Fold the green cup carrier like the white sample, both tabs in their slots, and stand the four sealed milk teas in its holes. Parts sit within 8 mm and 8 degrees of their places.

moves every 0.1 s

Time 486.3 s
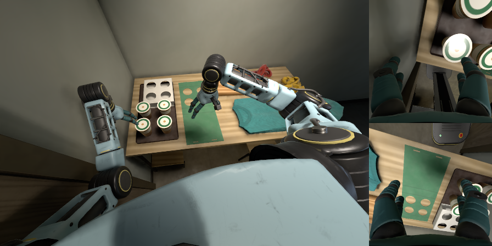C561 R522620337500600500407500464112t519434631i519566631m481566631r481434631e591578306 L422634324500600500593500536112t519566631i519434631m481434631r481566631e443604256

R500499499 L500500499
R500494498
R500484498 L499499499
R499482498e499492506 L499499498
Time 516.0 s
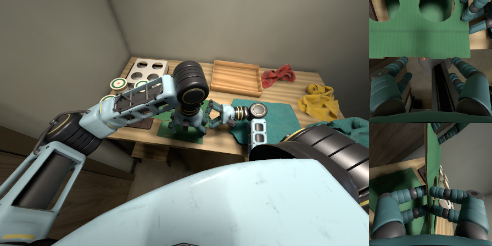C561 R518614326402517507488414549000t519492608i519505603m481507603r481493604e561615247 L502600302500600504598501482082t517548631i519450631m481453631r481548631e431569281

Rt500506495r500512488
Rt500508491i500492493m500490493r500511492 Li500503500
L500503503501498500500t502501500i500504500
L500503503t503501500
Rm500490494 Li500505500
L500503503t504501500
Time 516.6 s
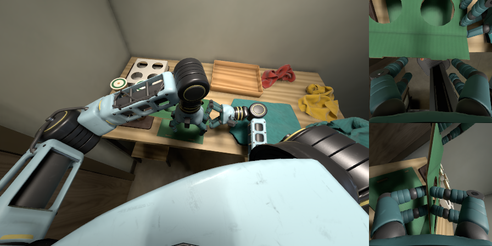C561 R518615326402517506488414549000t519492607i519505603m481507603r481493604e561615247 L502600303501600504599500484082t516548631i519450631m481453631r481548631e431567282

R500499500497500500500 L501508506501500500500e500496501
R502500505495502500500 L502514509501501500500i500506501e499492502
R502500505494502501500 L502518508t504501500e498494501
R501499502493501501500 L501519504502500500500t505501500e498499500
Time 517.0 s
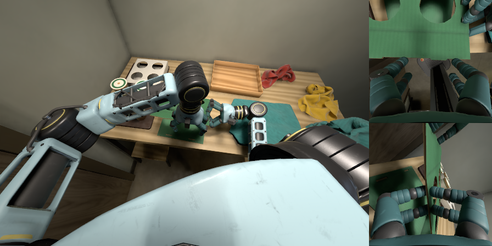C561 R519616328402517507489415552000t519491607i519505603m481508603r481494604e562615249 L503602305501600504598500482082t516548631i519450630m481453631r481548631e431565282

R499498497494500501500 L500522500i500506501
R498498495494500501500 L499526498503499500500t505500500i500506501
R497499494496499500500 L499530500504498500500t505500500
R497500493 L499533503504498500500i500506501
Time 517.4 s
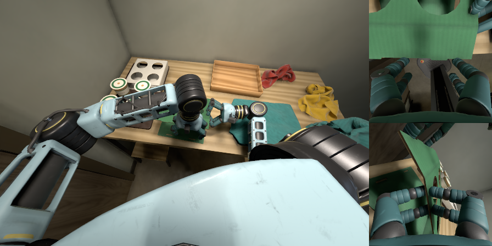C561 R520616329402517507490417555000t519491608i519505603m481509603r481494604e562615250 L503608303502600506598500481080t518548631i519452631m481453631r481548631e429567281

R496501493498499499500 L500533508504498500500i500505501
R497503492499499498500 L501532512504498499500e502517494
R497503491500498498500 L502528518504497499500i500501500
R497505491500498498500 L503523521505497499500t503500500
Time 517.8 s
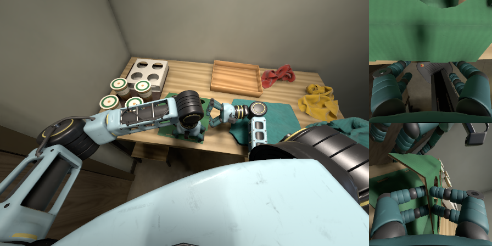C561 R520616328402518506488417555000t519492607i519506604m481509603r481495604e562615249 L503621305503599511598500480077t520548631i519455632m481453631r481548631e428573279

R497506491500498498500 L503516521508497499500i500499500
R497507492501499498500 L502511517513497497500t502500500i500498500
R497508492501498497500 L501508510513498497500i500497500
R497509492502498497500 L500508502509498497500i500497500
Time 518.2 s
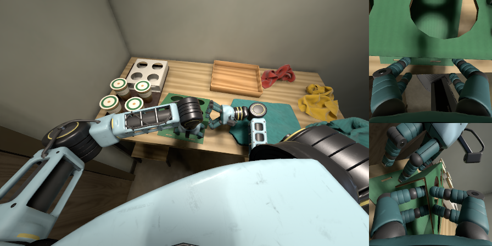C561 R519618326402521506485416552000t519492607i519506604m481510603r481495604e562615248 L504626312503598522598501481078t521548631i519454632m481453631r481548631e428574279

R497513490506497494500 L499513494503499498500
R497520487510496490500 L498520487498499499500
R497525485513495487500e502498488 L497524483495499500500t501500500
R497527485514494486500 L497526482494499500500
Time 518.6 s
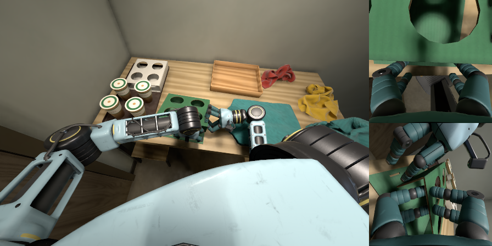C561 R519623323405530506475412541000t519491608i519506604m481510603r481495604e563614244 L503632309503597522598501482079t521548631i519453632m481453631r481548631e428578277

R497524488512495487500 L497523485495500500500
R498520491510496489500 L498519490t500500499e498506496
R498514494506497492500 L498512494
R498509496503498494500 L499507496t499500500
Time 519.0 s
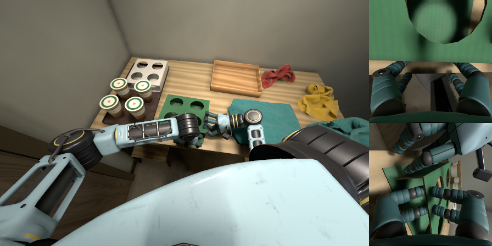C561 R518630320409540508463411526000t519490608i519506604m481509603r481494605e563613240 L503639305503598518598500482079t521548631i519453632m481453631r481548631e427580276

R499505497
Ri500492494r500511489 L500501498t499500500
R499502498 Lt499500500
hold
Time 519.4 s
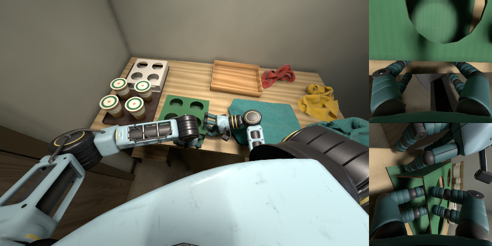C561 R518631320410543508460411524000t519490608i519505603m481509603r481493605e564613239 L503640304503598518598500482079t519547631i519453632m481453631r481548631e427580275

Lt499501500
hold
R499502498 L499501500
R499504496499500498500 L499503499i500499499
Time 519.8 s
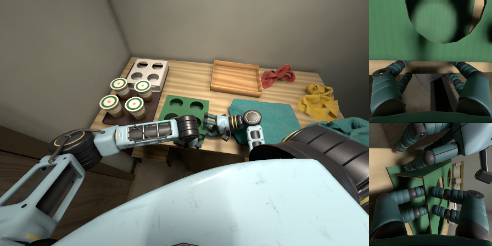C561 R518631320410543508460411524000t519490608i519505603m481509603r481493605e564613239 L503640304503598518598500482079t518548631i519452632m481453631r481548631e427581275

R499505495500499496500 L499505499t501501500
R499506495501499496500 L499505499
R499506496501499496500t500510490i500493495m500488496r500511488 L500505499t501501500
R499506496500500497500 L500504499
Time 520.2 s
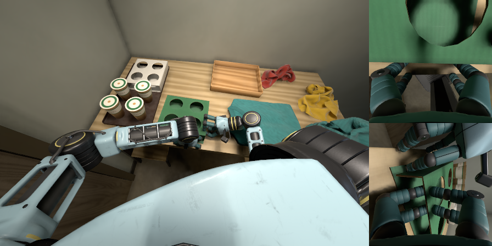C561 R518633319411545510457412521000t519490608i519506604m481509603r481493605e564612237 L503642304503598518598500482080t518548631i519452631m481453631r481548631e427581275

R499505497499500497500 L500503499t501501500i500499500
R499505498499500497500 L500503499
R499504498 L500503500
R499503498499499498500
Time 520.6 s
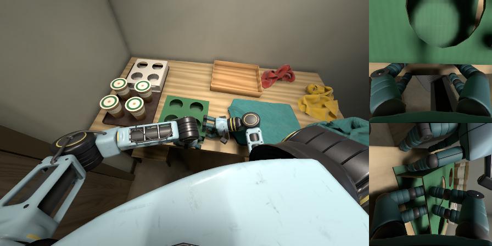C561 R518634319413547511455413519000t519490608i519506603m481509603r481493605e564612237 L503642305503598518598501482081t518549631i519452631m481452631r481548631e428582275

Lt501500500m500499500
Rt500510489r500512487
hold
R499502499497500499500
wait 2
L498503493t501504500i500497501m500496500r500504501
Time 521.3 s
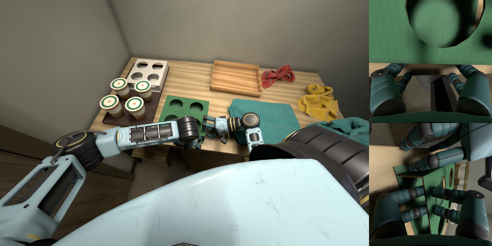C561 R518634319413548511455413518000t519490608i519506603m481509603r481493605e564612237 L503642305503598517598500482081t518548631i519451631m481452631r481548631e428582275

L497502487500500500500t501511500i500490501m500489500r500511501
R499501499502500499500i500493496m500489497r500512486 L496492485t501512499i500490500m500487499r500513500
R499500500505499499500t500508492i500495498m500492498r500510490 L495480487t500506499i500494499m500489499r500511499
R499499500505499499500t500503497i500498499m500497499r500504496 L495473492t499500500i500499500m500497500r500503500
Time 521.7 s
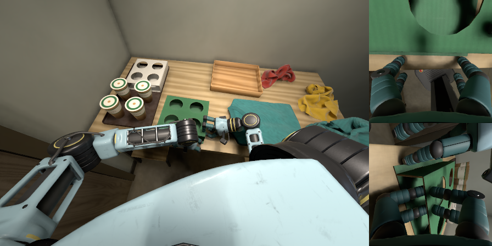C561 R518634319413548513454412515000t519491608i519506603m481509603r481493605e564611236 L502640301503598517598501482101t519559631i519442631m481441631r481559631e426582274

Rt500498500i500501500m500502500r500499500 L496475495m500502501r500498500e494490504
Rt500496501i500503501m500504500r500497500 L497484497i500501500
R500499499500500499500t500494500i500505501m500506500r500496500 L498491498m500503500r500497500
Rt500492500i500510503m500508503r500491501
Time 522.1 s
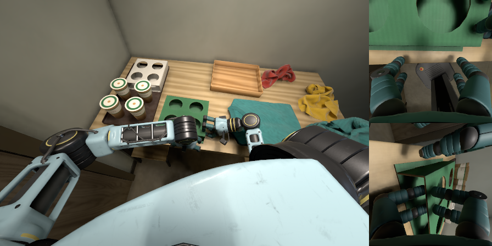C561 R518634319413548513454412513006t519487609i519509604m481512603r481489606e564611235 L501634299503598517598500482098t518557631i519443631m481442631r481558631e424579275

Rt500494500i500509504m500505504r500490502
Ri500507504m500504504r500493502
Rt500499501i500504503m500503504r500497502
hold
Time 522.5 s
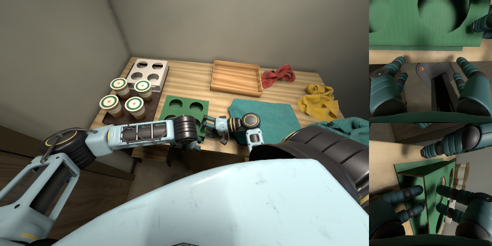C561 R518634319413548513453413513021t519481609i519518608m481518608r481481609e564611235 L500633299503598517598501482098t518557631i519443631m481443631r481557631e424579275

hold
R499499499i500501501 L500500498
R499499498
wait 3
R509500497 L499486499
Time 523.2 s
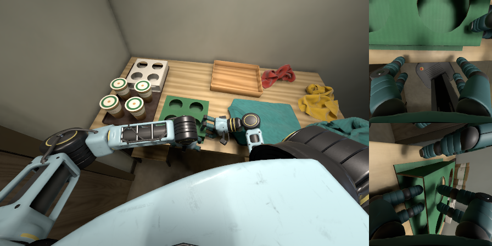C561 R518634319413548513453412513022t519481609i519519609m481519609r481481609e564611235 L501633299503598517598501482098t518557631i519443631m481443631r481557631e424579275

R519498496 L498470500
R528490495 L494453503
R530479495e511497499 L487445507501500500500e490476507
R527463496 L476446515503500500500
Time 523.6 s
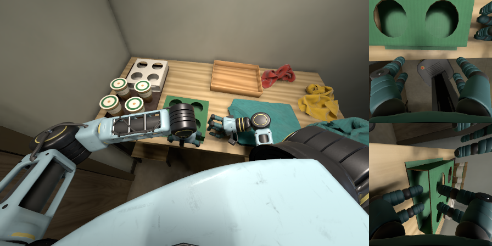C561 R527630318413548513453412513022t519481609i519519609m481519609r481481609e567610234 L498618301503598518598500482098t518557631i519443631m481443631r481557631e422575277

R522450498 L464453523506500499500
R519441499 L453467530507500499500
R519438500e527497517 L447480534508500499500
R524441501e535493519 L445491536509500499500
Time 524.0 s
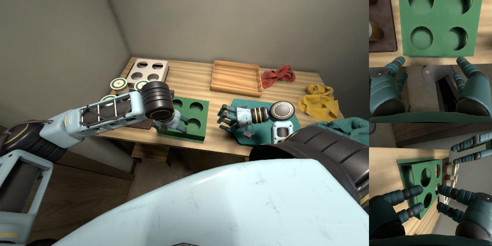C561 R534611318414549514453413513022t519481609i519519609m481519609r481481609e573610237 L483608311505597526598500482098t518557631i519443631m481443631r481557631e411568275

R529446501e541487518 L444496537509500499500
R531458501e540484514 L443499537509500499500
R529469501e530486510 L443500537509500499500
R519483501 L442500537509500498500
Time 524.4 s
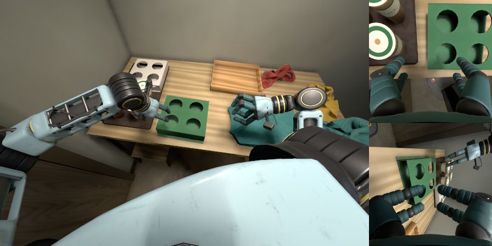C561 R544598318414549513453413513022t519481609i519519609m481519609r481481609e586605242 L465607325507593535598500481098t518557631i519443631m481443631r481557631e398567266

R509491500 L442500537510500498500
R502497500 L442500537510500498500
L444500536509500499500e482497480
L452500531508500499500e487497485
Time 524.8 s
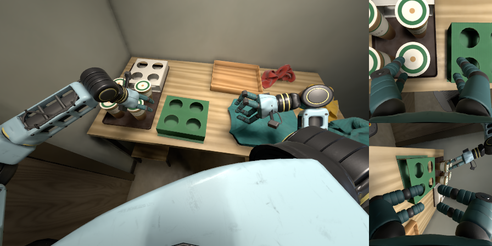C561 R546596319413548513453413513022t519481609i519519609m481519609r481481609e588604243 L446607338509589544598500481098t518557631i519443631m481443631r481557631e390566258

L462499525507500499500e490496489
L476499515
hold
hold
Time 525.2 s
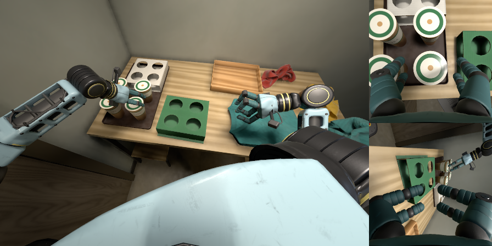C561 R546596319413548513453413513022t519481609i519519609m481519609r481481609e588604243 L438607343510587548598500481098t518557631i519443631m481443631r481557631e387565255

hold
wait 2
L501508499
L501517499
L501527499
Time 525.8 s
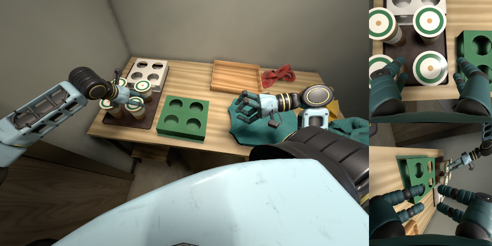C561 R546596319413548513453412513022t519481609i519519609m481519609r481481609e588604243 L438609343510587549598500481098t518557631i519443631m481443631r481557631e387566255

L501531498t500494500i500506500m500507500r500495500
L501530499501500501500t500488500i500512500m500513500r500489500
L500527498t500488500i500512500m500513500r500489500
L500518499t500489500i500512500m500512500r500489500
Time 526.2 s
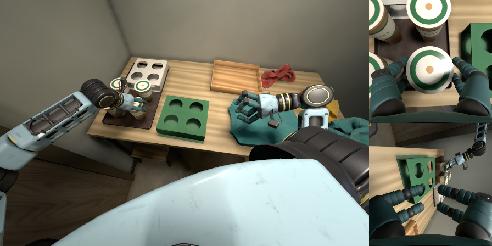C561 R546596319413548513453413513022t519481609i519519609m481519609r481481609e588604243 L438619343509587549598500481080t518547631i519451631m481453631r481549631e389570254

Lt500499500i500498500m500505500r500489500
Lt500502500m500505500r500496500
Lm500501500r500496500
Lt500496500i500507500m500504500
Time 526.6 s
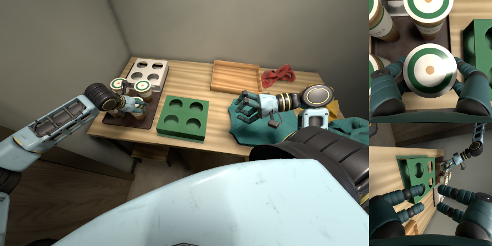C561 R546596319413548513453412513022t519481609i519519609m481519609r481481609e588604243 L438622343509587549598501481083t518548631i519450631m481457631r481542631e389571254

Lt500490500i500513500m500510500r500492499
Lt500487500i500518500m500516499r500486499
Lt500488500i500517500m500516499r500485499
L500493498m500516499
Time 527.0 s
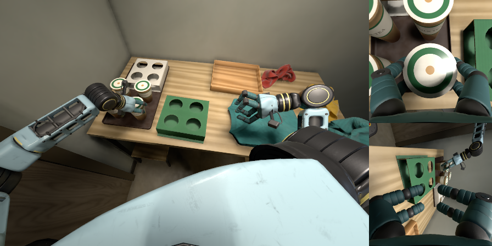C561 R546596319413548513453412513022t519481609i519519609m481519609r481481609e588604243 L438622343509587549598501481076t519545631i519453631m481459631r481540631e389571254

L500481498t500490500
L503465498
L510451496e498480507
L522448492e502480512
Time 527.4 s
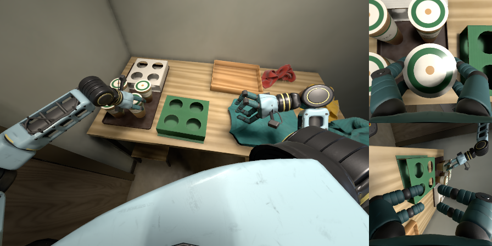C561 R546596318413548513453413513022t519481609i519519609m481519609r481481609e588604243 L440613343509587549598501481076t519545631i519453631m481459631r481540631e388568255

L538455488e509485518
L550470485e516492523
L559484483e522497526
L562493482e526500527
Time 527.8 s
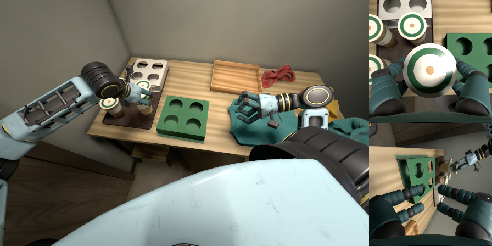C561 R546596319413548513453413513022t519481609i519519609m481519609r481481609e588604243 L454602339509587549598501481076t519545631i519453631m481459631r481540631e392565261

L563497481e529502527
L563498480e534503528
L563498480500500499500e537503527
L563498480e541503526
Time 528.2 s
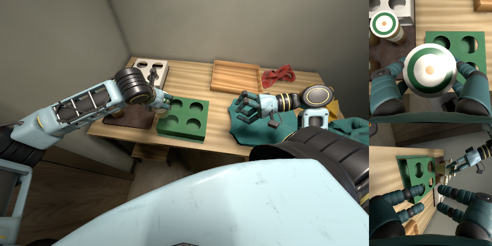C561 R546596319413548513453413513022t519481609i519519609m481519609r481481609e588604243 L475601333509587549598501481076t519545631i519453631m481459631r481540631e403565271

L563499480e545501525
L562499480
L562499480
L556501482
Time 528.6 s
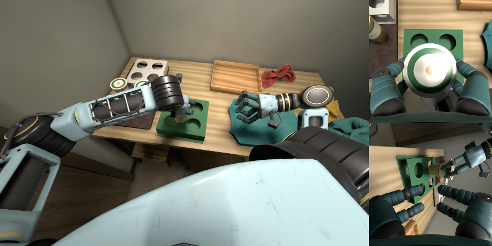C561 R546596319413548513453413513022t519481609i519519609m481519609r481481609e588604243 L494601327509587549598501482076t519545631i519453631m481459631r481540631e419566279

L547505484
L532506489
L517503493
hold
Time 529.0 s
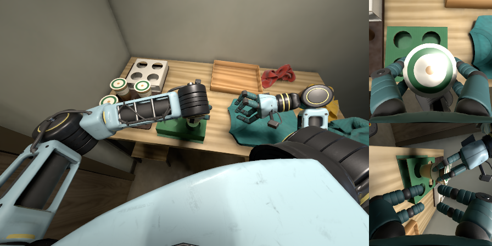C561 R546596319413548513453412513022t519481609i519519609m481519609r481481609e587604243 L509603323509587549598501482075t519545631i519453631m481459631r481540631e430567281

hold
L499499498
hold
L499500498
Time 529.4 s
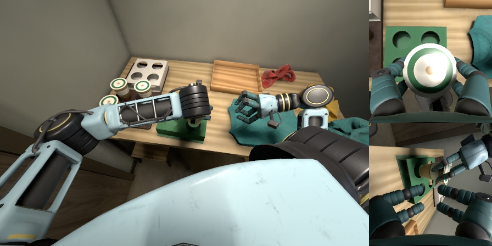C561 R546596319413548513453412513022t519481609i519519609m481519609r481481609e587604243 L509604323509587549598500481075t519545631i519453631m481459631r481540631e430567281

L499507499
L498516499e498505498
L498526499e498512496
L498531499e500523492
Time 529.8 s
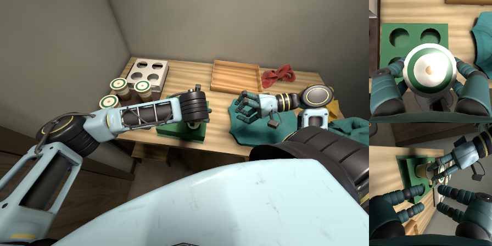C561 R546596319413548513453412513022t519481609i519519609m481519609r481481609e587604243 L509608323509587549598500481075t519545631i519453631m481459631r481540631e430569281

L499533499e502531488
L499531498e503532486
L499525498e503524489
L499518498
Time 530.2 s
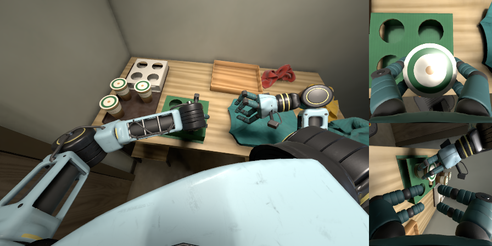C561 R546596319413548513453412513022t519481609i519519609m481519609r481481609e587604243 L509620323509587549598500481076t519545631i519453631m481459631r481540631e430579277

L499510498
hold
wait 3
Lt500495501i500508501m500508500r500493500
L500499499t500501500i500499500m500499500r500501500
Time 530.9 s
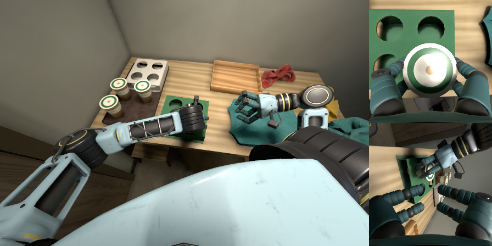C561 R546596319413548513453412513022t519481609i519519609m481519609r481481609e587604243 L509622323509587549598500481076t519545631i519453631m481459631r481540631e430581276

L500498499t500502500i500498500m500498500r500502500
Lt500504500i500496500m500496500r500504500
Lt500509500i500491500m500488500r500514500
L499498499t500513500i500487500m500485500r500516500
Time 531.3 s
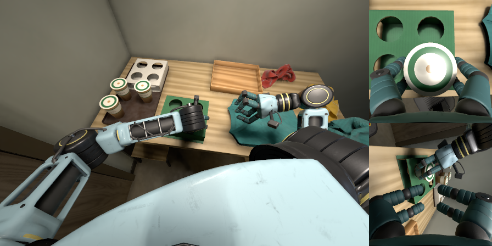C561 R546596319413548513453412513022t519481609i519519609m481519609r481481609e587604243 L509622323509587549598500481091t519553631i519446631m481451632r481548632e430581276

L499498499t500509500i500493500m500488500
Lt500503500i500499500m500494499r500506499
Lt500499500
Lt500498500
Li500501500
hold
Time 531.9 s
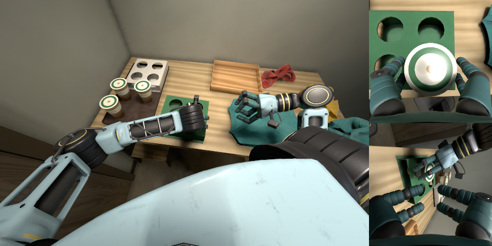C561 R546596319413548513453412513022t519481609i519519609m481519609r481481609e588604243 L509621323509587549598500481099t519557631i519443631m481443631r481557631e430581276

L500492498
L500479498
L495464502
L486454509501500500500e492480508
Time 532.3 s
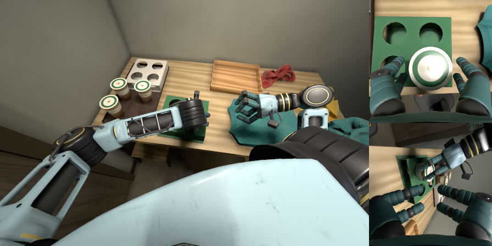C561 R546596319413548513453412513022t519481609i519519609m481519609r481481609e587604243 L509616323509587549598500481098t519557631i519443631m481443631r481557631e430579277

L473457518503500500500
L460472528504500500500
L450488536505500499500
L444498540505500499500
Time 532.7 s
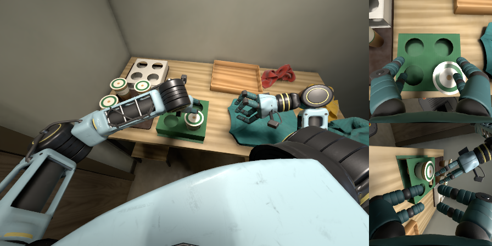C561 R546596319413548513454412513022t519481609i519519609m481519609r481481609e587604243 L496605333510584553598500481098t519557631i519443631m481443631r481557631e422574277

L443501541505500499500e462496486
L443502540505500499500e466495486
L443502540506500499500e470495487
L443503540506500499500e474497487
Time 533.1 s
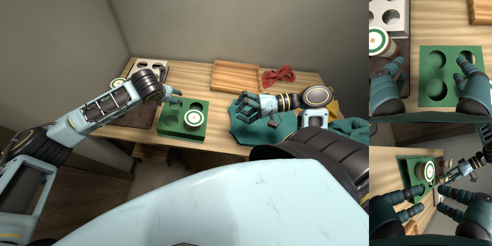C561 R546596319413548513454412513022t519481609i519519609m481519609r481481609e588604243 L477606348511581557598500481098t519557631i519443631m481443631r481557631e410573272

L442503541506500499500e478497488
L443503541506500499500
L443503540506500499500
L443502540506500499500
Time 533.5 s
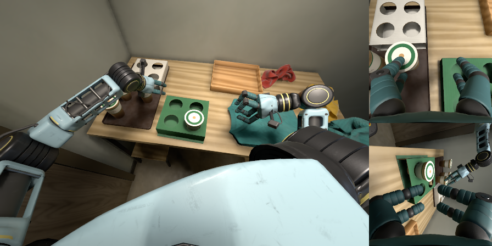C561 R546596319413548513453412513022t519481609i519519609m481519609r481481609e588604243 L458607362513578562598500480098t519557631i519443631m481443631r481557631e404572269

L447502537505499500500
L455502531504499500500
L469502522503500500500
L483500511
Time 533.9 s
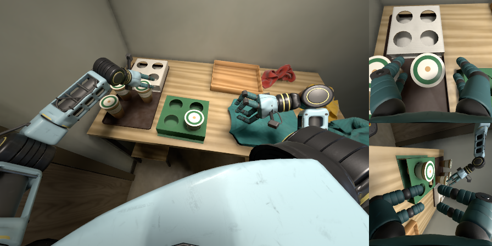C561 R546596319413548513453412513022t519481609i519519609m481519609r481481609e588604243 L445608372513575565598500481098t519557631i519443631m481443631r481557631e403571268

hold
hold
L500500499501499500500
Le499496501
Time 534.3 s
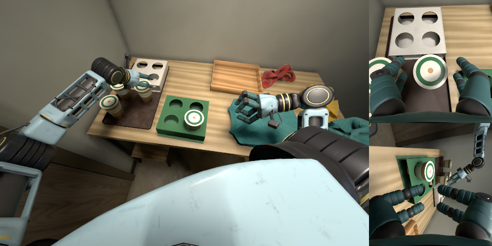C561 R546596319413548513453412513022t519481609i519519609m481519609r481481609e588604243 L443608373513574566598500481098t519557631i519443631m481443631r481557631e403571268

hold
hold
hold
L500507498
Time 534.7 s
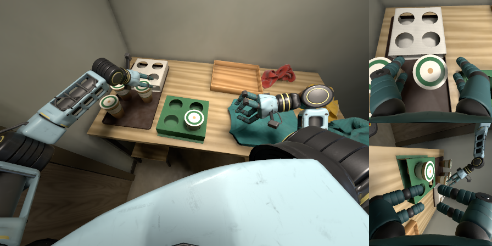C561 R546596319413548513453412513022t519481609i519519609m481519609r481481609e588604243 L443608373513574566598500481098t519557631i519443631m481443631r481557631e402570268

L500516498
L500526498
L500530499t500494500i500506500m500507500r500494500
L500530499500501499500t500488500i500512500m500513500r500487500
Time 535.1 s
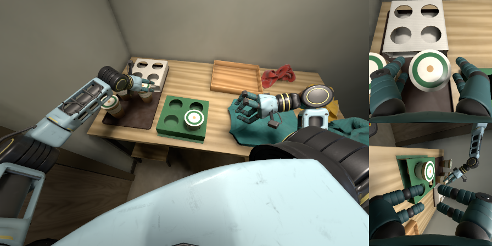C561 R546596319413548513453412513022t519481609i519519609m481519609r481481609e588604243 L443615373513574566598500481096t519556631i519444631m481444631r481556631e403574268

L500526499t500488500i500512500m500513500
L500518498t500488500i500512500m500513500r500488500
L500509498500500500500t500499500i500503500m500502500r500498500
Lt500496501i500509501m500506501r500495501
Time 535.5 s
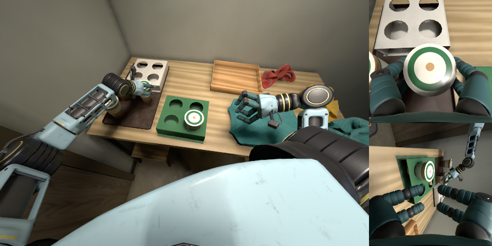C561 R546596319413548513453412513022t519481609i519519609m481519609r481481609e588604243 L443622373514574566598500480080t519547631i519451631m481456631r481543631e405576267

Lt500492501i500515501m500511501r500490501
Lt500489500i500517501m500513500r500488500
Lm500511500
Li500515500
hold
L499494499
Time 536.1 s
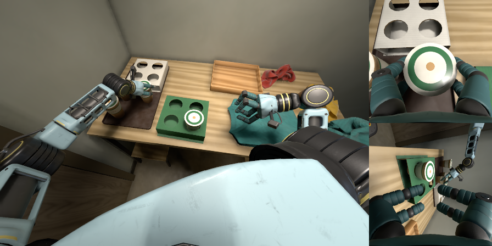C561 R546596319413548513453412513022t519481609i519519609m481519609r481481609e588604243 L443622373513574566598500480077t519546631i519453631m481459632r481541632e405577267

L499482499
L502466498
L510449495e494481505
L523447490e497480507
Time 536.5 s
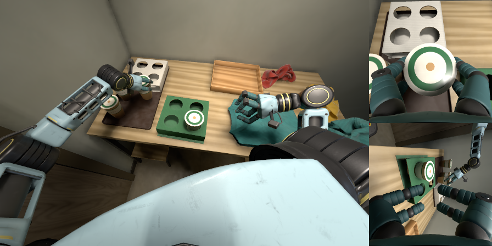C561 R546596318413548513453413513022t519481609i519519609m481519609r481481609e588604243 L445611372513574565598500480077t519546631i519453631m481458632r481541632e404574267

L538455485
L551470481
L558483479
L562493478
